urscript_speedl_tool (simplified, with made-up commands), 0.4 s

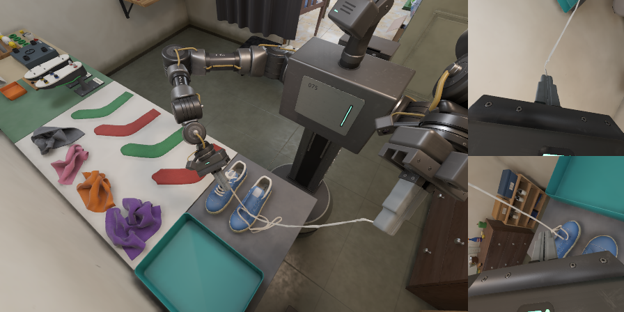R -54 668 330, 47 65 -59, -85 51 -12, 1. L 196 306 91, -52 56 -64, 83 51 -23, 0. Base. Camera 920, -4 83 56, 100 4 0

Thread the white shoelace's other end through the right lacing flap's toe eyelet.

right: speedl(in_tool([0.000, 0.000, 0.000, 0.00, 0.00, 0.00]), a=5)
right: rq_move(254)
left: speedl(in_tool([0.144, -0.109, -0.041, 0.49, 0.19, 1.06]), a=5)
left: rq_move(255)
set_base([0.000, 0.000, 0.000])
